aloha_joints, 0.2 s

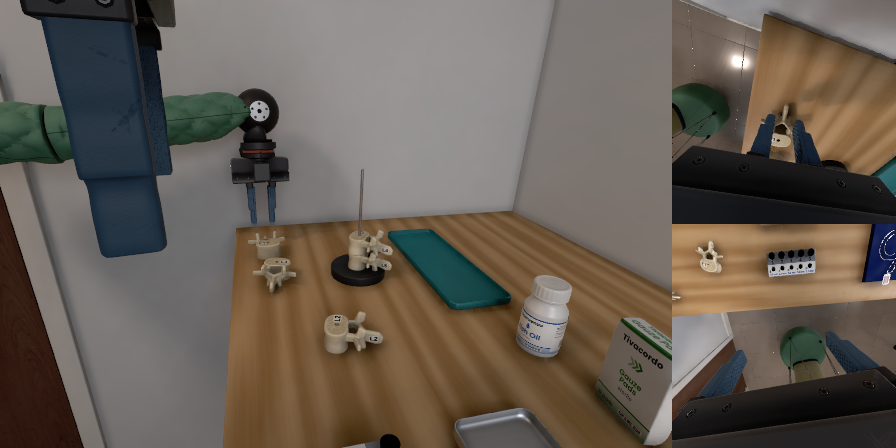R joints 71 23 -80 112 -105 99 -94, 636 77 289, 0 0 -100, 0 -100 0, 110. L joints 27 44 -15 76 54 -96 87, 785 609 65, -2 -14 -99, 100 -8 -1, 26. Torso joints 883. Camera 659 -124 337, 34 86 -37, 93 -36 2
[0.464, 0.769, -0.263, 1.320, 0.943, -1.678, 1.517, 0.24, 1.244, 0.399, -1.388, 1.956, -1.840, 1.726, -1.635, 1.00, 0.883]

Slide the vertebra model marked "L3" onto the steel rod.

[0.462, 0.761, -0.268, 1.304, 0.936, -1.663, 1.509, 0.24, 1.244, 0.399, -1.388, 1.955, -1.840, 1.726, -1.635, 1.00, 0.883]
